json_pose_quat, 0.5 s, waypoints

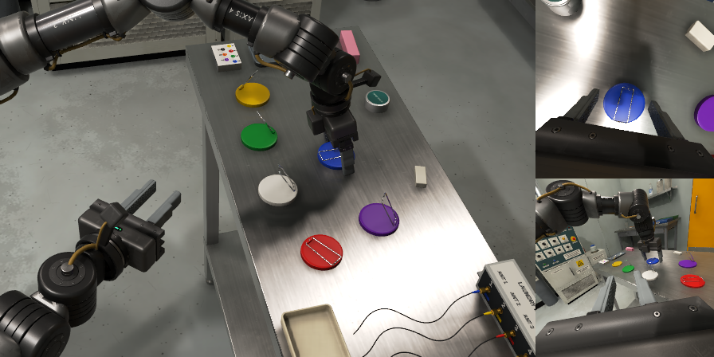R 474 261 157, -3 100 -9, 100 3 0, 33. L 603 628 14, 16 16 -97, 74 -68 1, 86. Camera 922 -295 948, -31 61 -73, 87 50 5
{"right": {"position": [0.474, 0.261, 0.157], "rotation": [0.484, -0.514, -0.529, -0.470], "gripper": 0.033}, "left": {"position": [0.603, 0.628, 0.014], "rotation": [0.043, -0.909, -0.400, -0.105], "gripper": 0.086}}

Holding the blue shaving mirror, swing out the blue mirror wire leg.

{"left": {"position": [0.603, 0.627, 0.014], "rotation": [0.046, -0.909, -0.400, -0.106], "gripper": 0.039}}
